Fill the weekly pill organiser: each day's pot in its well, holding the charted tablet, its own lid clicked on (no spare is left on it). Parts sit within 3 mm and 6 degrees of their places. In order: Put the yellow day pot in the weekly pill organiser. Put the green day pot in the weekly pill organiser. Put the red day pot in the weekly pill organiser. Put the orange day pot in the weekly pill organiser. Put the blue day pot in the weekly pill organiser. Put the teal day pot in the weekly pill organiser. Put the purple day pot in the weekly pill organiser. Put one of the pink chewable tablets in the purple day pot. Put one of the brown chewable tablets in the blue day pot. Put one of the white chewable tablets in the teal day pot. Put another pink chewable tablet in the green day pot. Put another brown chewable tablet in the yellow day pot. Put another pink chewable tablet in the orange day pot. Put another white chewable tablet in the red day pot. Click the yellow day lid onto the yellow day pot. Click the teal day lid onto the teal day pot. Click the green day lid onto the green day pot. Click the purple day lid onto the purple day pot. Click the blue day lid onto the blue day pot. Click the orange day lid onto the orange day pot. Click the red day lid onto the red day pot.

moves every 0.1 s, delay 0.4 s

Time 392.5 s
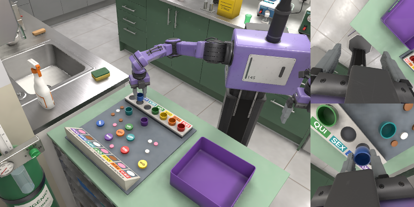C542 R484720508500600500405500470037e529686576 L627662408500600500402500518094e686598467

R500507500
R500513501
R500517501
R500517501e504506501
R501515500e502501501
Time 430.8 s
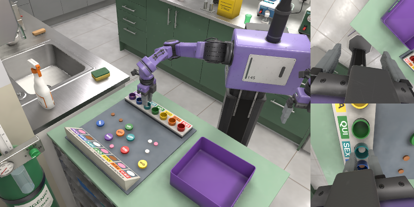C542 R493722499500600500445500417027e527688573 L627662408500600500402500518094e686598467

R476500461500525501500
R475499461500526501500
R475499461499526501500
R475499460499526501500
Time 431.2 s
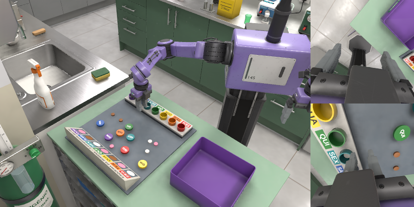C542 R487722488500600500427500432027e519683566 L627662408500600500402500518094e686598467

R475500460499526501500
R475500460499526500500
R475499461499526500500
R475499461499525501500
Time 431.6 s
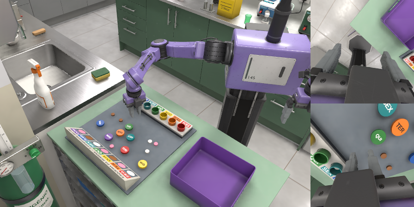C542 R479722477500600501411500454027e510677555 L627662408500600500402500518094e686598467

R475499461500525501500
R475500461500526501500
R476501461499526501500
R476502460499526501500
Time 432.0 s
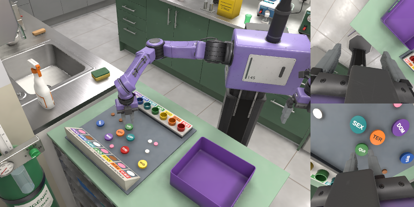C542 R472722465500600501402501480027e504670543 L627662408500600500402500518094e686598467

R476504461499526501500
R476507462499525501500
R480511468499520501500
R485514475499515501500
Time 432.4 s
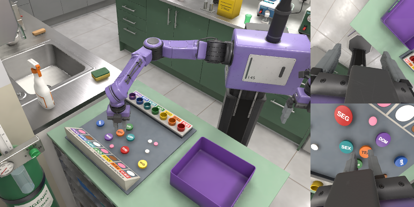C542 R464722453500600501400500507027e501662529 L627662408500600500402500518094e686598467

R491512485
hold
hold
hold
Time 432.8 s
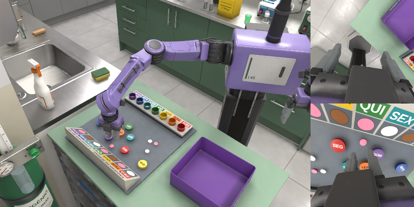C542 R457725442500600501405500531027e502656513 L627662408500600500402500518094e686598467

hold
hold
R499508501
R499516501
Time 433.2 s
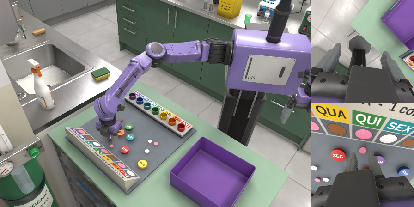C542 R455727439500600500407500536027e503656506 L627662408500600500402500518094e686598467

R499521502
R500520501
R500514500
hold
hold
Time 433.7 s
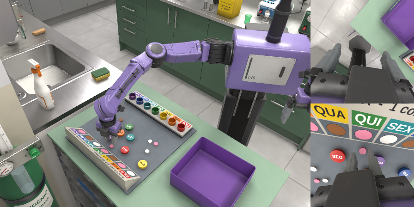C542 R455729439499600500407500536027e503657506 L627662408500600500402500518094e686598467

R500500500500500500488
hold
hold
hold
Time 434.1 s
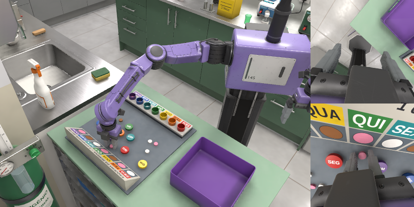C542 R455734439500600500407500536027e503658505 L627662408500600500402500518094e686598467

R501498500
R501489500
R502477502
R508464509
R517458518500498500500
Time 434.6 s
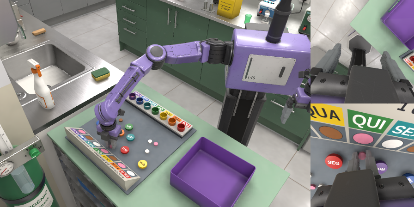C542 R455734439500600500407500536018e503658505 L627662408500600500402500518094e686598467

R529466531500497500500
R539479541501496500500
R546491548501496499500
R550497550500496499500
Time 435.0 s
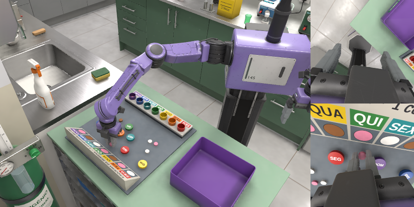C542 R456729440500600500407500536018e503656507 L627662408500600500402500518094e686598467

R551499551500495499500e512543564
R551499551500495500500
R550499552501495500500
R550499553501496500500
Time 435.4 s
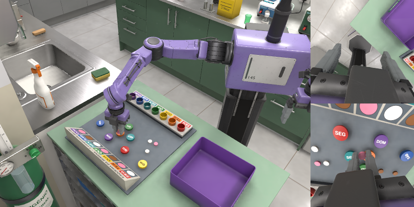C542 R466721450499600500406499533018e501660526 L627662408500600500402500518094e686598467

R550500553501496500500
R549500552501496499500
R546500549501496499500e534518546
R541501543
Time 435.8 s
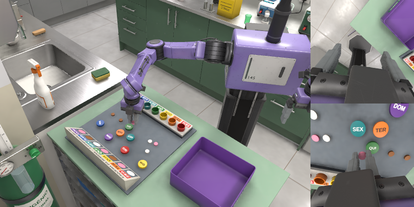C542 R481720465500600499404500528018e505673546 L627662408500600500402500518094e686598467

R532504533501497499500
R523507523
R513507513
hold
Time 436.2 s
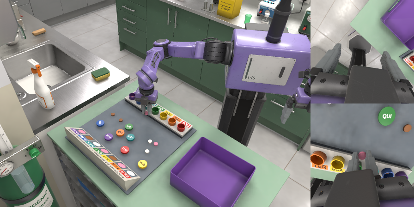C542 R496720481499600499403500524018e515680562 L627662408500600500402500518094e686598467

hold
hold
R501500501
hold
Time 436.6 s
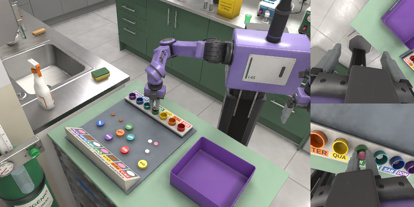C542 R504722490500600499402500522018e522684570 L627662408500600500402500518094e686598467

hold
R500503501
R499505501
R499507501
R500506500
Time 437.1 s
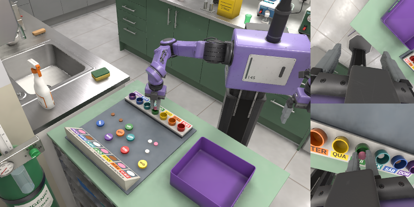C542 R505722490500600500402500521018e523684570 L627662408500600500402500518094e686598467

R500505500
R500504500500500501512
hold
hold
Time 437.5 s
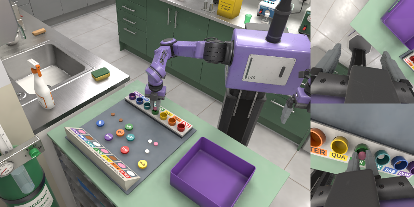C542 R504724491500600500402500521018e523684571 L627662408500600500402500518094e686598467

R500500500500500500500
R500499500
R500494500
R501490500
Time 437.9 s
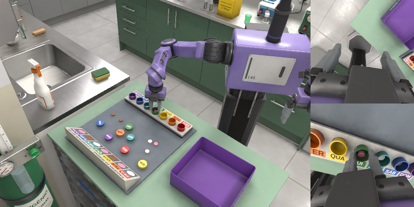C542 R504725490500600500402500521030e524685571 L627662408500600500402500518094e686598467

R501490500
R501493500
hold
hold
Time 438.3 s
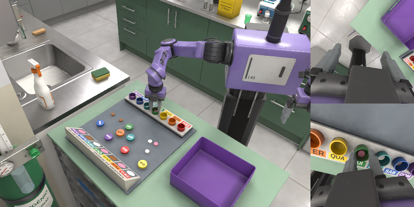C542 R504724491500600500402500522030e524685571 L627662408500600500402500518094e686598467

hold
R499500499500492500497e500505497
R498500498500484500495
R497501498500477500500
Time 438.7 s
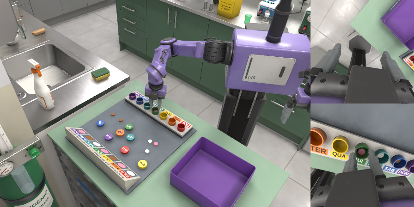C542 R505722490500600500402500522030e523683571 L627662408500600500402500518094e686598467

R497501498500474500497
R497501498500473500500
R497501498500473500500e500510494
R497500498500473500500
R497500498500473500500
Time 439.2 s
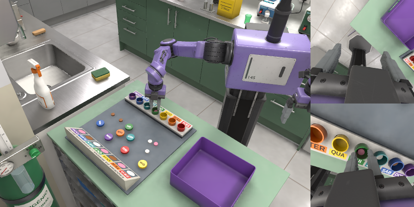C542 R504722490500600500400500510025e523685570 L627662408500600500402500518094e686598467

R497500497500473500500
R497501497500472500497
R497501497500472500497
R497501498500474500500e498501497
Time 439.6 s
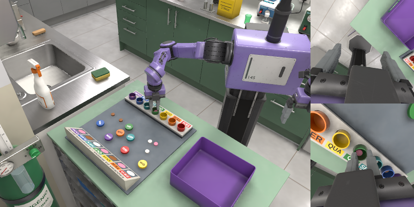C542 R503723489500600500402500481022e523687569 L627662408500600500402500518094e686598467

R498500499500481500500
R499500499
hold
hold
